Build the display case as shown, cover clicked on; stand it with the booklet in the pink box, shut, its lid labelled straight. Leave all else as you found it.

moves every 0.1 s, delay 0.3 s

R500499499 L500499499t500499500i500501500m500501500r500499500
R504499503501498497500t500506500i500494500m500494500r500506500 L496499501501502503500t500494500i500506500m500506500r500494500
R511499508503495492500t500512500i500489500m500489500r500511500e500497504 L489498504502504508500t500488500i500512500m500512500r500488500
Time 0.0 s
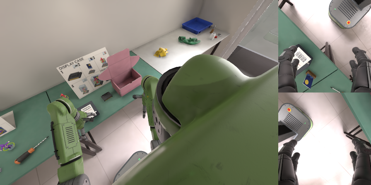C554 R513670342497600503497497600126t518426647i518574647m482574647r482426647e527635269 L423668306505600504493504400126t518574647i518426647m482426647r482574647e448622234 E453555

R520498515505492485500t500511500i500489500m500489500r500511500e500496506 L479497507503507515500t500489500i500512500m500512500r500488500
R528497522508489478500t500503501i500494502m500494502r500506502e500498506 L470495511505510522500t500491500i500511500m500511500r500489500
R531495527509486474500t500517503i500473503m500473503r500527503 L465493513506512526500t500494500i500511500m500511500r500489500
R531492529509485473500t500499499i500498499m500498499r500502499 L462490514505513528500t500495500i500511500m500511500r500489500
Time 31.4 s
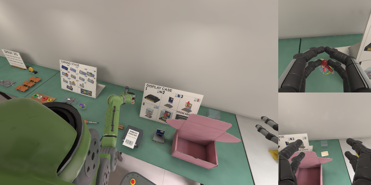C547 R625591292531547583594500465105t518439647i518560647m482560647r482440647e574630228 L486674400539560570589496454000t519506646i518493646m482486646r482514646e463646280 E527548

B499498502
B497493508
B493486518
B489479528
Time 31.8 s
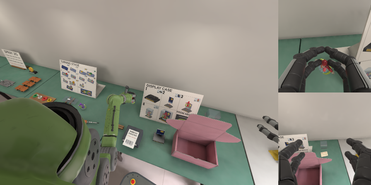C547 R625591292532547582593500464105t518439647i518560647m482560647r482440647e574631228 L486674400539560570588496454000t519506646i518493646m482486646r482514646e463646279 E527548

B485472538
B483465546
B480459553
L501499499 B478453560
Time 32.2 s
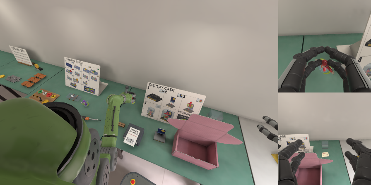C547 R625591291532547582593499464105t518439647i518560647m482560647r482440647e575630226 L487674399539560570588496454000t519506646i518493646m482486646r482514646e464646276 E527548

B476449567
B474445572
B473441576
B472439579
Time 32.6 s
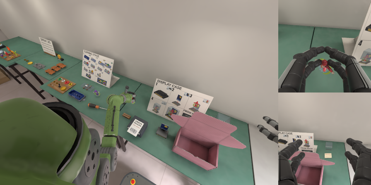C547 R625591292532547582593500464105t518439647i518560647m482560647r482440647e576631228 L487674400539560570588496454000t519506646i518493646m482486646r482514646e464646276 E527548

B472438581
B472437581
B472438580
B472439579
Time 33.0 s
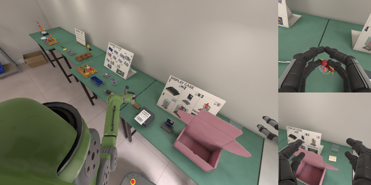C547 R625591292532547582593500464105t518439647i518560647m482560647r482440647e576631228 L487674400539560570588496453000t519506646i518493646m482486646r482514646e464646276 E527548

B473442576
B474445572
B476449566
B478454560
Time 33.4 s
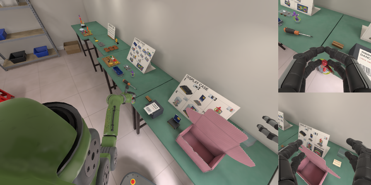C547 R625591292532547582593500464105t518439647i518560647m482560647r482440647e576631228 L486673400539560570588496453000t519506646i518493646m482486646r482514646e463646277 E527548

B481460553
B483466545
B486472536
B489479527
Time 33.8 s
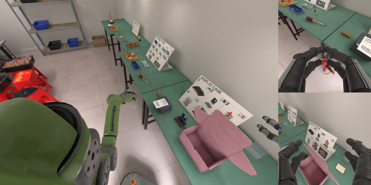C547 R625591293532547583593500464105t518439647i518560647m482560647r482440647e575631229 L486673401539560570588496453000t519506646i518493646m482486646r482514646e463646279 E527548

B493487518
B497494509
hold
hold
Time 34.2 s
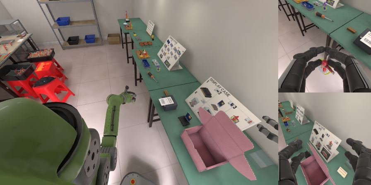C547 R625591293531547583593500464105t518439647i518560647m482560647r482440647e573631229 L486673401539560570588496454000t519506646i518493646m482486646r482514646e462646280 E527548

hold
hold
hold
hold
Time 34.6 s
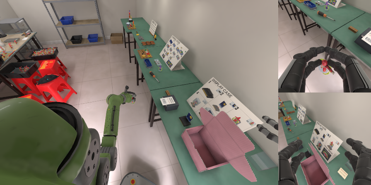C547 R625591292532547582593500464105t518439647i518560647m482560647r482440647e574631228 L486674400539560570588496454000t519506646i518493646m482486646r482514646e463646280 E527548

hold
hold
hold
hold
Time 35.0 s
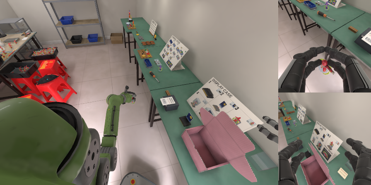C547 R625591292532547583593500464105t518439647i518560647m482560647r482440647e573631229 L486673400539560570588496454000t519506646i518493646m482486646r482514646e463646280 E527548

hold
L509499494499500499500
L520500489498500499500
L534502484497500499500
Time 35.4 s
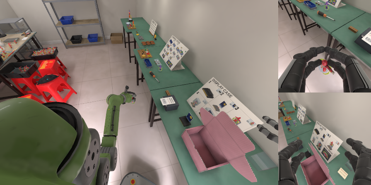C547 R625591292532547582593500464105t518439647i518560647m482560647r482440647e574631228 L486674400539560570588496454000t519506646i518493646m482486646r482514646e463646280 E527548

L543503480496500498500
L549501478495500497500
L550501477496500497500
L551500477497501497500
